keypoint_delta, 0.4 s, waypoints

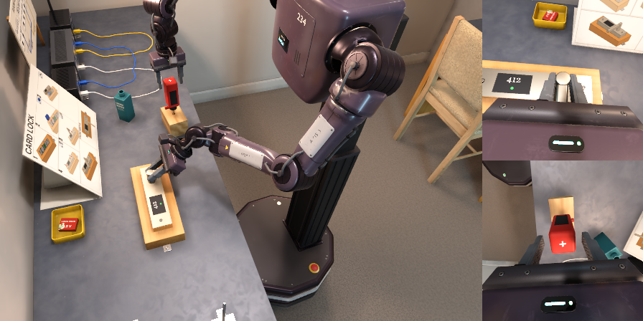R -204 848 1060, 0 100 -1, -89 -1 -46, 66. L -236 962 738, -73 64 -24, -32 0 95, 23. Base. Camera 1066, 4 77 64, 100 -5 0

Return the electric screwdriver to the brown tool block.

R532439510502499502502500502 L502511499509501479494501522 B500500500
